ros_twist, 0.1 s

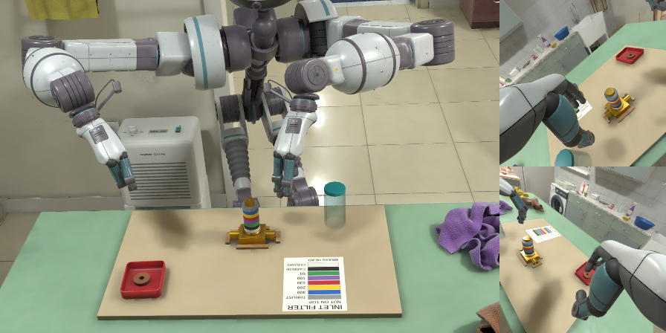R 734 -469 201, -3 23 -97, 98 18 1, 30, tips 24 24 133, 25 93 135, 8 54 93. L 806 -91 172, 0 -1 -100, -88 47 0, 70, tips 21 -13 153, 33 -103 155, 9 -103 154. Camera 2145 -397 1103, -83 13 -54, 20 98 -8

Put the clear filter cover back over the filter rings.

right_twist: {linear: {x: 0.000, y: 0.000, z: 0.000}, angular: {x: 0.00, y: 0.00, z: 0.00}}
right_gripper: {position: 0.030}
right_thumb: {thumb_x: 0.000, thumb_y: 0.000, thumb_z: 0.000}
right_index: {index_x: 0.000, index_y: 0.000, index_z: 0.000}
right_middle: {middle_x: 0.000, middle_y: 0.000, middle_z: 0.000}
left_twist: {linear: {x: -0.002, y: 0.210, z: -0.005}, angular: {x: 0.00, y: 0.00, z: 0.30}}
left_gripper: {position: 0.070}
left_thumb: {thumb_x: 0.000, thumb_y: 0.000, thumb_z: 0.000}
left_index: {index_x: 0.000, index_y: 0.000, index_z: 0.000}
left_middle: {middle_x: 0.000, middle_y: 0.000, middle_z: 0.000}
